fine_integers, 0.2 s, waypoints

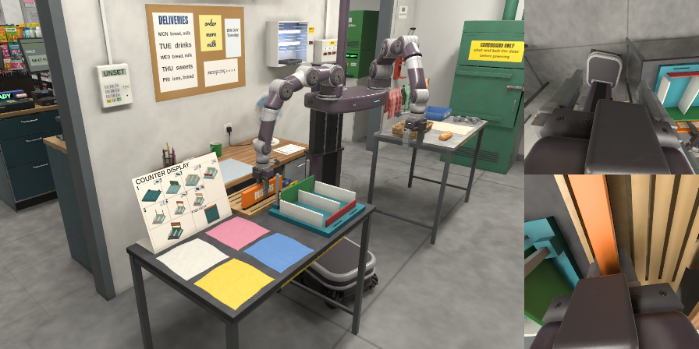R 79 -614 66, 0 -1 -100, -96 -27 0, 26. L 458 -26 293, 0 0 -100, 0 -100 0, 94. Base. Camera 1468 -1558 832, -77 52 -37, 56 83 -1
7935,-61388,6648,25041,-18884,80,2609,45802,-2590,29343,-31388,1,31,9400,0,0,0

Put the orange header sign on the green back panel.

7901,-61296,11229,25060,-18893,71,39,45798,-2549,29342,-31385,1,42,9400,2,-1,2
